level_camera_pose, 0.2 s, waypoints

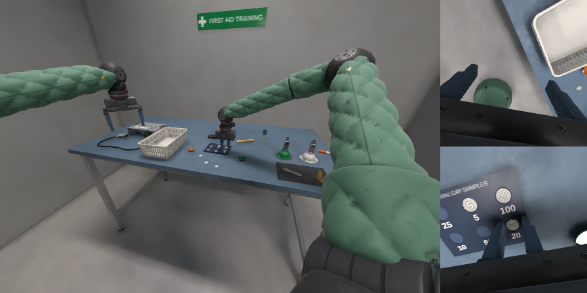R 32 421 781, 0 100 0, 94 0 -33, 26. L -415 223 633, 0 100 0, 81 0 58, 110. Camera 441, 0 46 89, 100 0 0
R508605445500600500594500467026 L396556408500600500581500558110

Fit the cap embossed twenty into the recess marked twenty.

R507602445500600500594500467026
